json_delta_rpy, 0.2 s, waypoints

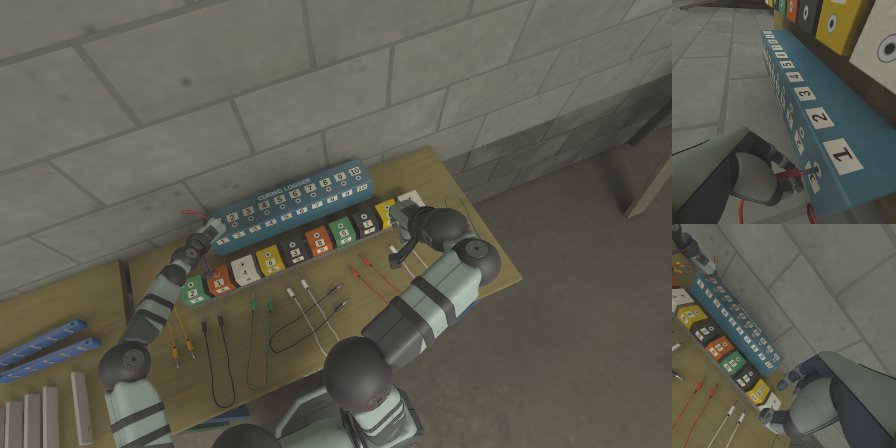R 391 -382 1234, 0 0 -100, 100 0 0, 15, tips 13 20 104, 12 59 106, 5 36 62, -8 34 55. L 752 45 950, 68 15 -72, -33 94 -12, 3, tips 11 -28 105, 13 -49 106, 6 -38 54, -8 -36 48. Base. Camera 120 -172 1915, 45 -12 -89, -38 -92 -6

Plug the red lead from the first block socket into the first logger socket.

{"right": {"position": {"x": 0.0, "y": -0.2, "z": -0.1}, "thumb": {"thumb_x": -0.7, "thumb_y": 0.2, "thumb_z": 0.8}, "index": {"index_x": -0.2, "index_y": 0.1, "index_z": 0.0}, "middle": {"middle_x": -0.1, "middle_y": 0.0, "middle_z": 0.1}, "ring": {"ring_x": 0.0, "ring_y": 0.0, "ring_z": 0.1}}, "left": {"position": {"x": 0.0, "y": -0.3, "z": 0.3}, "grip": 0.00, "thumb": {"thumb_x": 1.0, "thumb_y": -10.0, "thumb_z": -3.0}, "index": {"index_x": 2.0, "index_y": 11.0, "index_z": -4.0}, "middle": {"middle_x": 0.0, "middle_y": 0.0, "middle_z": 0.1}, "ring": {"ring_x": 0.0, "ring_y": 0.0, "ring_z": 0.1}}}
